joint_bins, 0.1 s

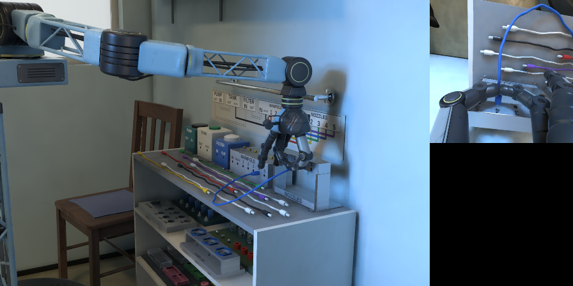R joints 76 99 88 60 83 -84 74, 651 -632 119, 0 -1 -100, -2 100 -1, 0, tips 0 -15 159, 30 95 176, 0 4 161, -30 95 177. Torso joints 645. Camera -275 -1701 491, 52 83 -21, 85 -53 0

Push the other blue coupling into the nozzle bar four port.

127 128 128 126 128 128 127 1 128 126 130 128 130 127 128 130 130 128 130 127 128
